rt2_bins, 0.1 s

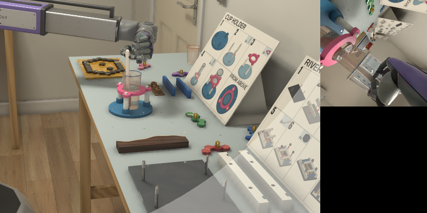R 699 -302 187, -69 -72 -2, 72 -69 0, 0, tips 16 37 104, 19 58 104, 7 33 70, -8 29 64, -17 31 56. Base. Camera 817 -1889 659, 0 93 -37, 100 2 4

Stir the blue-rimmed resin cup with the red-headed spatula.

0 133 129 128 128 128 128 255 128 128 128 128 128 128 128 128 128 128 128 128 128 128 128 128 128 128
